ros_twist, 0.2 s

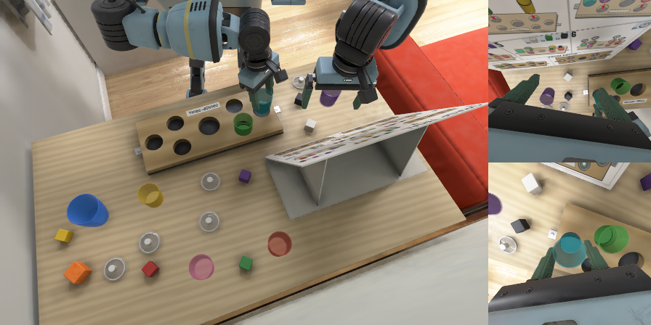R 462 166 87, 10 14 -99, 79 -62 0, 54. L 559 317 195, 0 -1 -100, 0 -100 1, 110. Base. Camera 956 124 732, -41 -1 -91, -1 100 -1

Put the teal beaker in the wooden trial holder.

right_twist: {linear: {x: -0.001, y: 0.001, z: -0.089}, angular: {x: 0.00, y: 0.00, z: 0.00}}
right_gripper: {position: 0.044}
left_twist: {linear: {x: 0.000, y: 0.000, z: 0.000}, angular: {x: 0.00, y: 0.00, z: 0.00}}
left_gripper: {position: 0.110}
cmd_vel: {linear: {x: 0.000, y: 0.000}, angular: {z: 0.00}}
